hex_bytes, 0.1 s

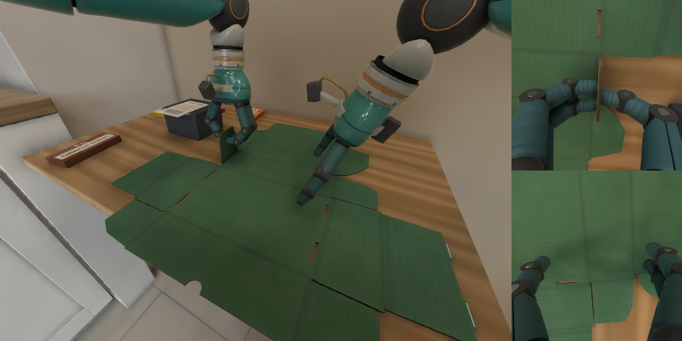R 106 200 283, -29 93 21, 47 -5 88, 118, tips 0 -68 145, 12 67 147, -12 68 147. L -57 199 394, -4 99 -9, -89 0 45, 0, tips 0 9 129, 12 -6 130, -12 -5 130. Base. Head 12 35. Camera 240, 0 57 82, 100 0 0

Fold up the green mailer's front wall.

7F57FC82C8008008000ED800800800800800800800800800800800800800800800FFF80082B81C8007E080B8007E180B800800800800800
